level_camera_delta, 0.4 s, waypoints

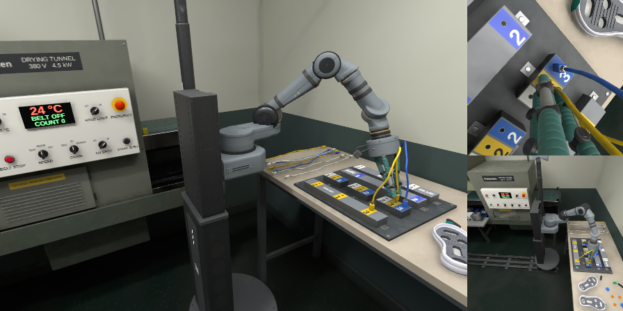R 547 459 814, 18 93 -33, 40 -38 -83, 17. Base. Camera 1385, -2 34 94, 100 5 0

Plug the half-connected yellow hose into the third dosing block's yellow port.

R500524499502500501483 B500500500
